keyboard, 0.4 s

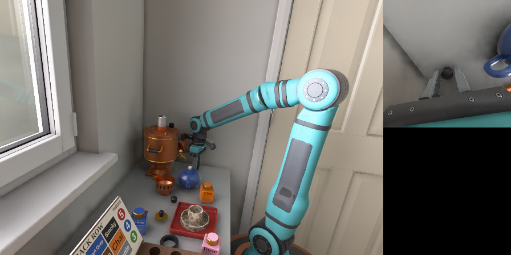R 68 535 1049, 0 100 0, -42 0 -91, 32. Camera 558, 2 30 95, 100 -8 0

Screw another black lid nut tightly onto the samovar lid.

> a1 r10 x32
